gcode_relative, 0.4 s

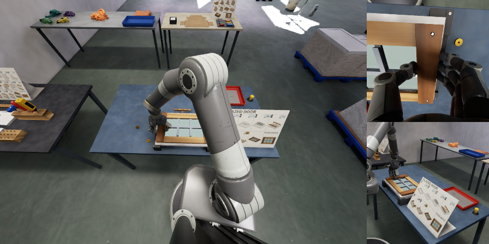R 407 414 909, 1 0 -100, -16 99 0, 46, tips 0 -37 175, 30 33 178, 0 33 178, -30 33 178. Base. Head 11 57. Camera 9 171 1680, 53 10 -84, 19 -98 0

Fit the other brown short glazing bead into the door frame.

G91 G1 X0.3 Y-0.6 Z-7.7 A0.0 B0.0 C0.0 S31.3
